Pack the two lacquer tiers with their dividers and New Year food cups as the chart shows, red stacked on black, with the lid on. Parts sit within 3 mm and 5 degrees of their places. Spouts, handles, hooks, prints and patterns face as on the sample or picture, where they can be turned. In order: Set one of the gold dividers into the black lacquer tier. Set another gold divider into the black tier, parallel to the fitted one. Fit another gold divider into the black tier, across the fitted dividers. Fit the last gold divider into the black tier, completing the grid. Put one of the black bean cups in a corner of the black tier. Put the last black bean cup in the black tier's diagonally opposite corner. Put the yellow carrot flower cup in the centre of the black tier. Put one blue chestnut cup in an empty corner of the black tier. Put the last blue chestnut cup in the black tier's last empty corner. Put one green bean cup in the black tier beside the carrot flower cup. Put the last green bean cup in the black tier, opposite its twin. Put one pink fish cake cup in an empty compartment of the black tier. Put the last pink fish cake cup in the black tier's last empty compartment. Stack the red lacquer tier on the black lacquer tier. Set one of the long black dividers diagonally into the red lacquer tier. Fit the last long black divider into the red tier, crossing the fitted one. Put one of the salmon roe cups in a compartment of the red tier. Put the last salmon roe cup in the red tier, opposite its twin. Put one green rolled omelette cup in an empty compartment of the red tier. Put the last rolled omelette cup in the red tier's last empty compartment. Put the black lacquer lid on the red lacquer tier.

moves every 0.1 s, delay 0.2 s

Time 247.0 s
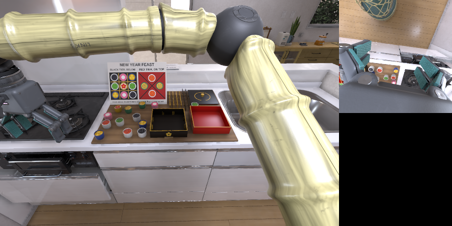C537 R415572323501600500401500512112e534517342

hold
B504500503
B515500511
B529501522
R499502504 B541501532
B549502538
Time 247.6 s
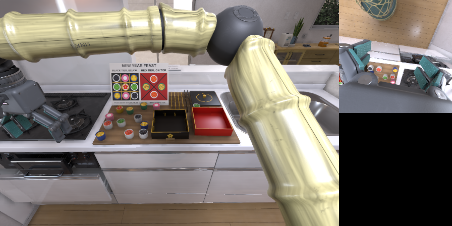C537 R414572323500600501401500512112e534517343

B556502543
B557502543
R500500501 B554502541
B547502536
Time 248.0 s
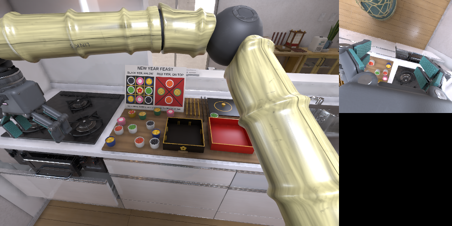C537 R414572323501600501401500512112e533517342

B537501527
B524501517
R502499499
hold
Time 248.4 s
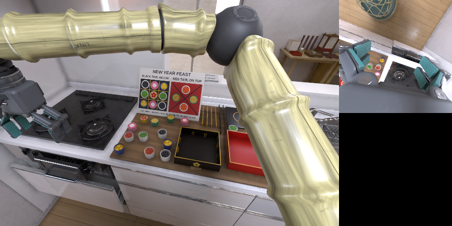C537 R414572323501600500401501512112e534517340

hold
hold
R499501502
hold
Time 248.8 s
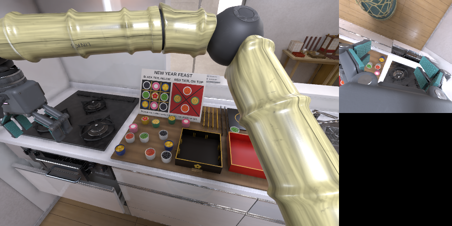C537 R415572323501600501401500512112e534517342

R500499498
hold
hold
hold
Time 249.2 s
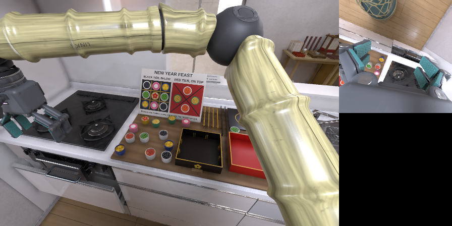C537 R414572323501600501401500512112e534517342

R504500503500500500460
R510500507500500500460
R520500515500500500460
R529500521500501500460
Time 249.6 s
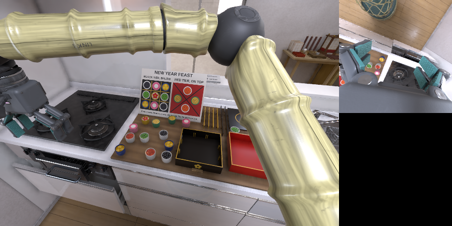C537 R417572325501600501401501512094e536517343

R537499526500501500460
R542500529500500500460
R543500531500501500481
R543500532
